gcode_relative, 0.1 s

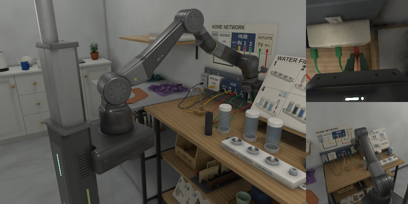R 729 -311 909, 33 -10 -94, -29 -96 0, 14. Base. Camera -503 -806 1344, 66 68 -33, 71 -71 -3

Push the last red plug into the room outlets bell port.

G91 G1 X1.5 Y0.3 Z0.8 A-0.2 B-0.4 C0.0 S0.0
M100 (base) -0.3 0.2 0.0
